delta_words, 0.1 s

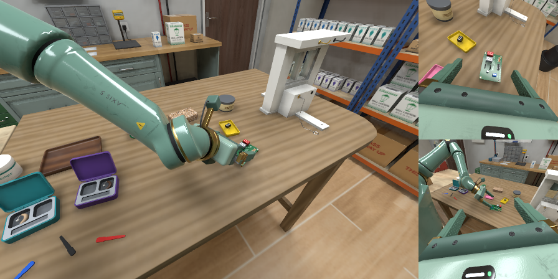R 314 88 135, -81 24 54, 49 -24 84, 110. L 63 305 332, 55 57 60, 73 1 -68, 110. Camera 367, 0 66 75, 100 0 0

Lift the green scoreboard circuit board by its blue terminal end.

R left 7 down 3 away 6 tipnear 1 ccw 2 L right 4 down 7 close 14
